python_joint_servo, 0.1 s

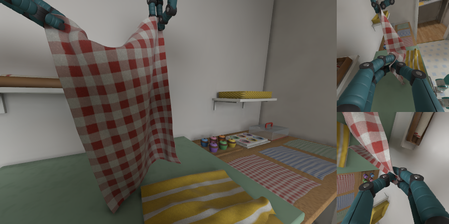R joints 131 65 -84 101 89 -83 45, 523 -148 1303, 68 -3 -73, 70 35 63, 0, tips 0 -4 144, 12 3 148, -12 0 147. L joints 93 76 -64 105 140 -44 32, 468 64 1231, 19 -87 -45, -95 -5 -30, 0, tips 0 4 145, 12 -5 147, -12 -4 147. Torso joints 488. Base. Head -23 9. Camera 194 -36 1105, 91 -38 -15, -39 -92 0
right.servo_j([2.281, 1.133, -1.466, 1.755, 1.559, -1.445, 0.779])
right.gripper.move(0.000)
right.move_thumb(0.000, -0.004, 0.144)
right.move_index(0.012, 0.003, 0.148)
right.move_middle(-0.012, 0.000, 0.147)
left.servo_j([1.629, 1.327, -1.121, 1.831, 2.448, -0.776, 0.561])
left.gripper.move(0.000)
left.move_thumb(0.000, 0.004, 0.145)
left.move_index(0.012, -0.005, 0.147)
left.move_middle(-0.012, -0.004, 0.147)
torso.move(0.488)
base.move(0.000, 0.000, 0.000)
head.move(-0.399, 0.150)

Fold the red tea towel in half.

right.servo_j([2.263, 1.132, -1.438, 1.735, 1.641, -1.450, 0.869])
right.move_thumb(0.000, 0.018, 0.132)
right.move_index(0.012, -0.017, 0.137)
right.move_middle(-0.012, -0.016, 0.137)
left.servo_j([1.686, 1.333, -1.128, 1.756, 2.432, -0.899, 0.582])
left.move_thumb(0.000, -0.019, 0.132)
left.move_index(0.012, 0.012, 0.137)
left.move_middle(-0.012, 0.015, 0.137)
head.move(-0.398, 0.150)
